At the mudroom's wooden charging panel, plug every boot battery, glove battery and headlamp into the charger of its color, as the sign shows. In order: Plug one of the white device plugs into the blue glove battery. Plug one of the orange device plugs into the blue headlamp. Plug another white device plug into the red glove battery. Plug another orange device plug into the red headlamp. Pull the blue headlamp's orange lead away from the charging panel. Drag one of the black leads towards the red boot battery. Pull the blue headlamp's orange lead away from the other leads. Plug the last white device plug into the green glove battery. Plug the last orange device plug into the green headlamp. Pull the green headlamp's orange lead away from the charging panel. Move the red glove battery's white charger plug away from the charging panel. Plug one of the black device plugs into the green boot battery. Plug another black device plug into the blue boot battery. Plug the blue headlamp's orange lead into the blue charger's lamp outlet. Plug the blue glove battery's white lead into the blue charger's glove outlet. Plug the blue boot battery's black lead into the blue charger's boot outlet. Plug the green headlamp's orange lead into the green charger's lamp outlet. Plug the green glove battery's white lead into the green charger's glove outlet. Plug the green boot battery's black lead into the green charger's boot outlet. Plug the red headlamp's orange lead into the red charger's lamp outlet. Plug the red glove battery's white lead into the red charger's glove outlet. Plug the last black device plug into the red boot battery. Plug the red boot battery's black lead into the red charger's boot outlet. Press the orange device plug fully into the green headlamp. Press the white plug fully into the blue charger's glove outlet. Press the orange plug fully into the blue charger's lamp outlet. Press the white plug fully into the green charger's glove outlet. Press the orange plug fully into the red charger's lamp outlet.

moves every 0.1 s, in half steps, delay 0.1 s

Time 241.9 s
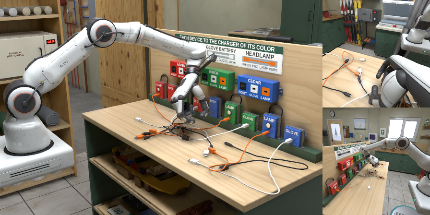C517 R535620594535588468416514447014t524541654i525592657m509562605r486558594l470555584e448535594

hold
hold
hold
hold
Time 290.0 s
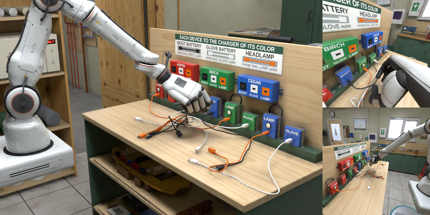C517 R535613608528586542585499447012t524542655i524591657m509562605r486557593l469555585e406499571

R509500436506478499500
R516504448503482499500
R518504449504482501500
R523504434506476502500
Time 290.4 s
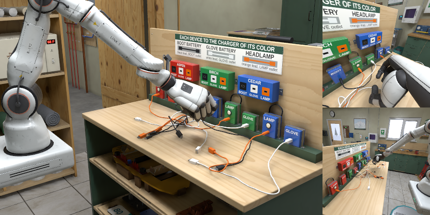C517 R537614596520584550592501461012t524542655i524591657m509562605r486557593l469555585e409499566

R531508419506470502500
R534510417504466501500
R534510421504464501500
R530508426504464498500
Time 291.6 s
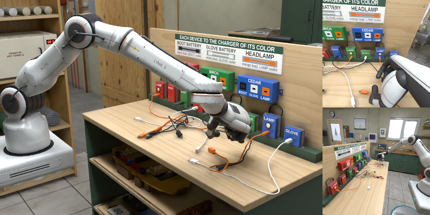C517 R553620553481587546593500538013t524542655i524591657m509562605r486557593l469555585e445528540

R514504461489470495500
R508502477493482496500
R501498491497494498500
R497496501
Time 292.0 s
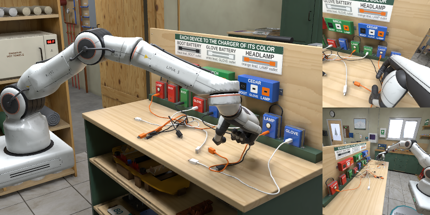C517 R555621547477589539586500551013t524542655i524591657m509562605r486557593l469555585e450536537

hold
hold
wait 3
R496498502
hold
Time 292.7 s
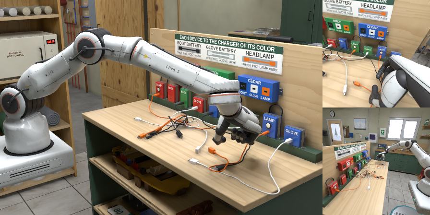C517 R555621547477589538586500550013t524542655i524591657m509562605r486557593l469555585e450536537

R496498502
hold
hold
R485504512502500497500t500505500i500497500
R472512524506500492500t500504499i500498499
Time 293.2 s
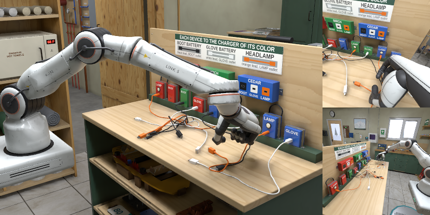C517 R554622548478589539586499550011t524543655i524590657m509562605r486557593l469555585e449534537

R461520536507500486500t501506498i501496498m500500498r500500499l501500498
R456524543508500484500t500499500i500499500m500500501r500500501l501500500
R453528545510500485500t500501499i500497499m499500500r500500499l500500499
R454530544510500485500t501504499i501494498m500500496r500500496l500501497
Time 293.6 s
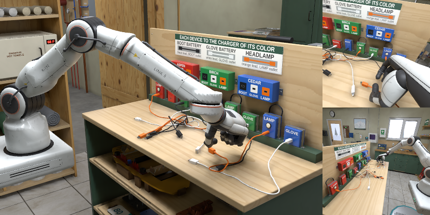C517 R546627557488589544586487550007t524547654i525588656m509561605r486557593l470555584e443525540

R463530533508498488500t501508497i502491496l501501496
R477530520504498493500t500498501i500501501m500501503r500500502l500500502
R489528509t500500501i500500501m500500503r499500502l500500502
R497526505t499496503i499503503m500500503r500500503l500500503
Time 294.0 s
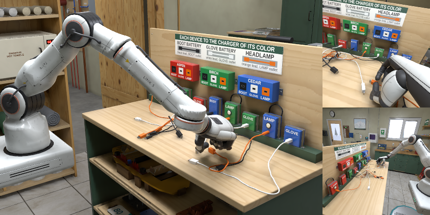C517 R541634563493588547584480550002t525549653i526584655m509562604r486557592l470556583e442524541

R504514505i499501501m500500502r500500502
R507504507
R510496507
R512496508
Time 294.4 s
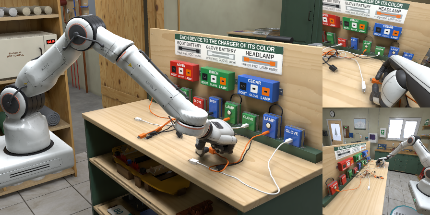C517 R542636564493588548584480550004t524548655i525586657m509561606r486557594l470556585e444526541

R513502509
R512506511
R510508510499500502500
R512506508497502505500
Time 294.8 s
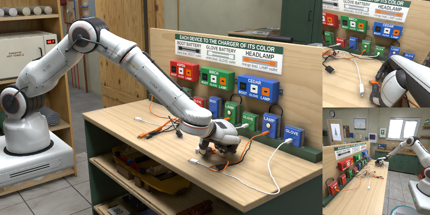C517 R545637566492588547584481550005t524548655i525586657m509561606r486557594l470556585e446528541

R510506507492502512500
R507508507489500517500
R504506505488500518500
R501504503488500518500t500504499i500497500
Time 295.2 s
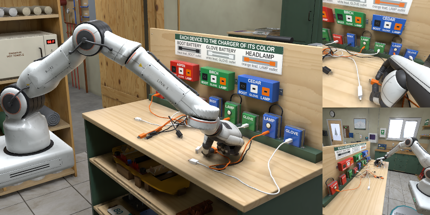C517 R547640566482589542586494551005t524548655i525586657m509561606r486557594l470556585e449531544

R499502502492500512500t500506499i501495500
Rt500505500
Rt500503500i501495500
Rt500500499i500497499m500500499r500500499l500500499
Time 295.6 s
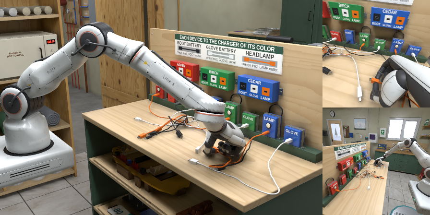C517 R547640566477589539586501551000t525552655i526582657m509561606r486557594l470556585e450532544

Rt501504497i501495496m500500496r500500496l500500496
Rm500499495l501501496
Rt500502499i500498499m500500495r500500496l501501496
Rm500500495r500500496l501501497
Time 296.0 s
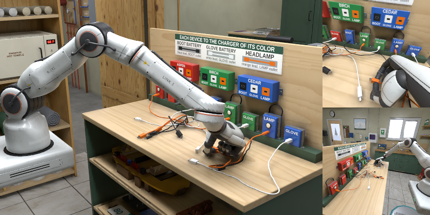C517 R547640566477589539586500551000t525552654i526581656m509561600r486557590l470557580e450532544

Rt500503499m500500495r500500496l500501497
R497488501t501506497i501494497m500500496r500501496l500501497
R497474501t501509496i502491496m500500496r500501496l500501497
R497454501m500500496r499501496l500501497
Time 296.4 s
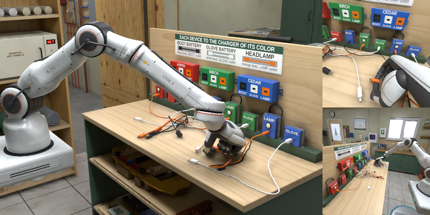C517 R547638566477589539586500551000t525552654i526580656m509561595r486557584l470558576e449531545

R497440501t501510496i501491496m500501496r499501497l500501497
R497432501i501491496r499501497l500501497
R497434501t502513494i502489494m500502498r500502498
R497454501t503515493i503486493m500502498
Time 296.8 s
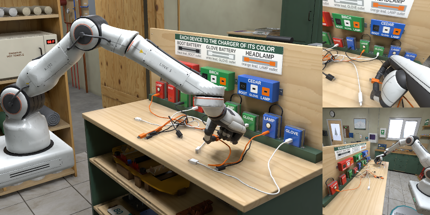C517 R547625566477590538586500551000t524552654i526580656m509563590r486559580l469560573e445525546

R497482501t503518491i503484491r500502499
Rt503520490i503482490
Rt502516492i503485492m500500499r499502498l500500499
Rt502511495i500489494m500501498l500501499
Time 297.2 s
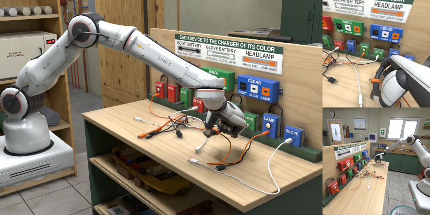C517 R547623566477589538586500551000t524553654i532580656m509564589r486561579l469560572e444525546

R496498502t502509496i496491495m500500499l500500499
R495498504l501500500 B500498500
R492496504 B501497500
R491496506 B501496500
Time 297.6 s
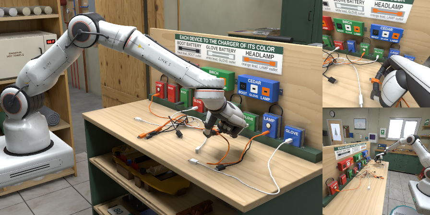C517 R547623566477589539586500551000t524553654i526580656m509564588r485561578l468560571e444524546

R489498509 B501495500
R488498511 B501493500
R486496510 B502492500
R485498512 B502491500
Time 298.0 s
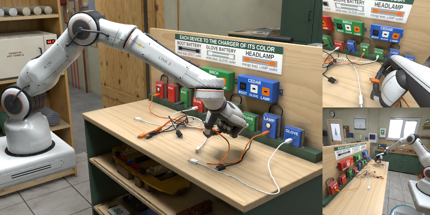C517 R547623567477589538586500551000t524553654i526580656m509564588r485561578l469560571e445522545

R483498515 B502490500
R480498515 B502489500
R480496515 B502488500
R479498517 B502487500
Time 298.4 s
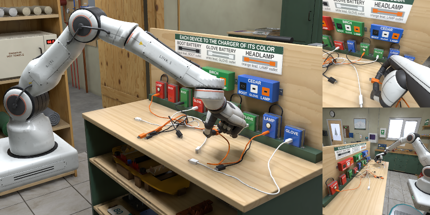C517 R547623567477589538586500551000t524553654i526580656m509564588r485561578l469560571e446519543

R478498519 B503487500
R477498520 B503486500
R475498522 B503485500
R474496521 B503485500
